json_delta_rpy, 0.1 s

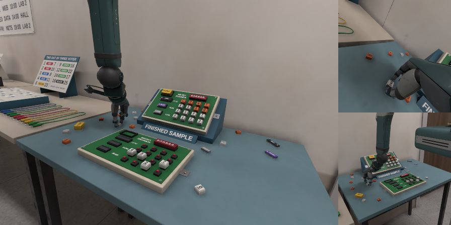R 520 275 17, -4 12 -99, 94 33 0, 15, tips 15 26 124, 15 69 126, 7 43 74. Base. Camera 63 -249 272, 82 50 -29, 53 -85 5

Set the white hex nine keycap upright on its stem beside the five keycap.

{"arm": {"grip": 0.14, "thumb": {"thumb_x": -0.4, "thumb_y": 2.5, "thumb_z": 0.0}, "index": {"index_x": 0.1, "index_y": -3.5, "index_z": 0.0}}}
